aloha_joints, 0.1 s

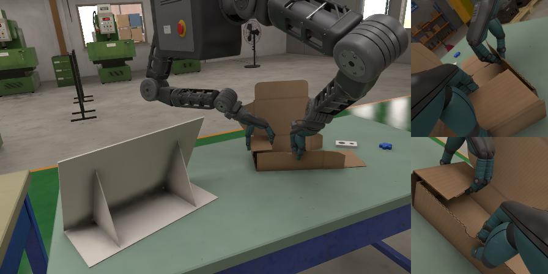R joints 2 72 -59 122 51 -22 -21, 253 -212 57, 0 0 -100, 38 92 0, 0, tips 16 40 123, 20 52 125, 5 50 123, -12 48 122. L joints -18 20 -63 116 -32 -53 37, 201 -73 71, 10 -8 -99, -81 57 -12, 60, tips 16 -1 125, 21 -78 125, 4 -75 124, -12 -81 122. Torso joints 506. Base. Camera -525 -903 521, 47 81 -35, 85 -52 -7
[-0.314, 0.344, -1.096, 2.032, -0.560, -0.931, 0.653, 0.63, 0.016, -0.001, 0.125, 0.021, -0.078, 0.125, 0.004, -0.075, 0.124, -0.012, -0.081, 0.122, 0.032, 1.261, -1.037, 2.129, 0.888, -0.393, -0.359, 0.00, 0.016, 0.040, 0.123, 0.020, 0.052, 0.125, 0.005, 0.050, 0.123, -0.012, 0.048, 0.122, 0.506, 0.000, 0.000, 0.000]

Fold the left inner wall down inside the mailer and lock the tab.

[-0.312, 0.344, -1.095, 2.038, -0.555, -0.935, 0.649, 0.47, 0.015, -0.027, 0.125, 0.021, -0.063, 0.123, 0.004, -0.074, 0.124, -0.012, -0.074, 0.121, 0.033, 1.247, -1.043, 2.108, 0.885, -0.395, -0.368, 0.00, 0.019, 0.069, 0.107, 0.019, 0.031, 0.115, 0.005, 0.044, 0.120, -0.012, 0.049, 0.122, 0.506, 0.000, 0.000, 0.000]
